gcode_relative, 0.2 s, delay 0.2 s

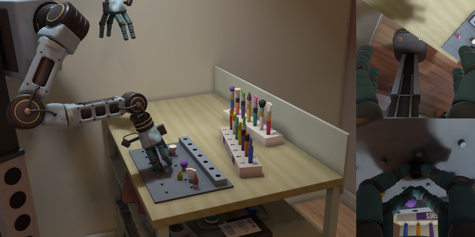R 221 -431 33, 24 -26 -93, 75 66 0, 11, tips 18 -13 130, 19 13 130, -19 5 131, -19 -6 130. L 406 -70 389, 0 0 -100, 0 -100 0, 112, tips 19 66 131, 19 -66 131, -19 -66 131, -19 66 131. Base. Camera -635 -1209 610, 72 60 -35, 62 -78 -5

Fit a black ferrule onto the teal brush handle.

T1 G91 G1 X18.3 Y-6.4 Z21.8 A0.0 B0.0 C0.0 S0.0
